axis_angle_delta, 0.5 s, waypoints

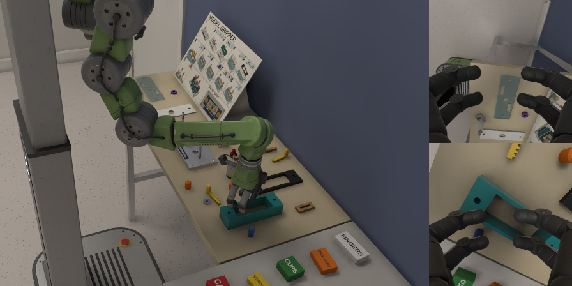R 355 -375 64, 0 2 -100, 81 59 1, 30, tips 18 -23 131, 18 23 131, -18 23 130, -18 -23 130. L 304 542 148, 0 0 -100, 99 12 0, 44, tips 18 30 131, 18 -30 131, -18 -30 131, -18 29 130. Base. Camera -224 -1238 1050, 38 70 -60, 90 -42 8

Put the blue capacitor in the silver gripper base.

right position: 0.7 -8.6 -1.7; rotation: -0.08 0.05 -1.00 6.1; gripper: 3.0; thumb: 0.0 0.0 0.0; index: 0.0 0.0 0.0; middle: 0.0 0.0 0.0; ring: 0.0 0.0 0.0
left position: 0.0 0.0 0.0; rotation: 0.83 -0.55 -0.01 0.1; gripper: 4.4; thumb: 0.0 -0.1 -0.1; index: 0.0 -0.1 0.0; middle: 0.0 -0.1 0.0; ring: 0.0 0.0 0.0
base: 0.0 0.0 0.0
